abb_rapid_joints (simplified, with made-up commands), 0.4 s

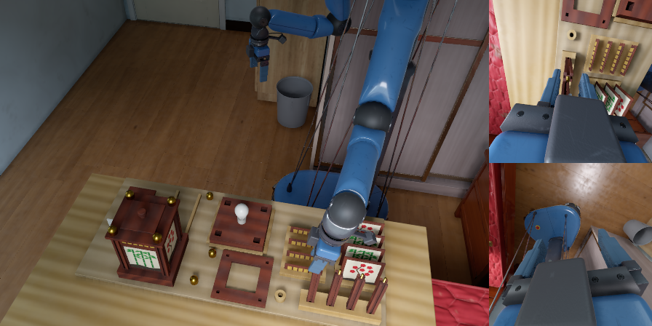R joints 2 -19 128 0 -109 -3, 310 -225 983, 1 0 -100, 0 -100 0, 94. L joints 49 34 64 10 -97 -81, 476 614 1001, 15 -10 -98, -55 -84 0, 35. Torso joints 827. Base. Camera 829 1082 1940, -23 -65 -72, -94 33 0
T_ROB_R: MoveAbsJ [2.4,-18.9,128.3,0.0,-109.0,-2.5], v10, fine, tool0;
T_ROB_R: g_MoveTo 94.0;
T_ROB_L: MoveAbsJ [49.2,34.4,63.6,10.0,-96.6,-80.9], v10, fine, tool0;
T_ROB_L: g_MoveTo 35.2;
Set_torso [827.1];
Set_base [0.0,0.0,0.0];

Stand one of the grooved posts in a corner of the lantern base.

T_ROB_L: MoveAbsJ [49.6,34.6,63.4,9.9,-96.4,-79.5], v20, fine, tool0;
Set_base [-0.1,0.1,0.0];
